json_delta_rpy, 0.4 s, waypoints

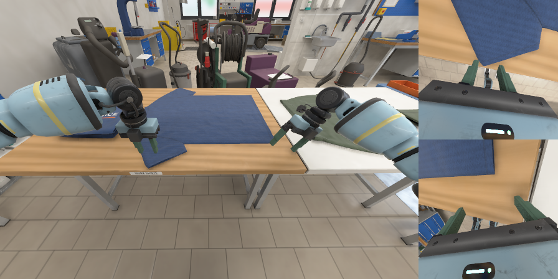R 615 -300 45, -5 42 -91, 12 -90 -42, 110. L 567 220 72, 0 0 -100, 0 -100 0, 42. Base. Head 0 42. Camera 218 0 435, 74 0 -67, 0 -100 0

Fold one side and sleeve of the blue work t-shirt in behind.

{"right": {"position": {"x": 32.6, "y": 34.8, "z": 9.5}, "rotation": {"roll": -11.6, "pitch": 1.6, "yaw": -2.6}}, "left": {"position": {"x": 0.0, "y": 0.1, "z": 0.5}, "rotation": {"roll": -0.1, "pitch": 0.0, "yaw": 0.0}}, "base": {"forward": 0.2, "left": 0.1, "turn_left": 0.0}}
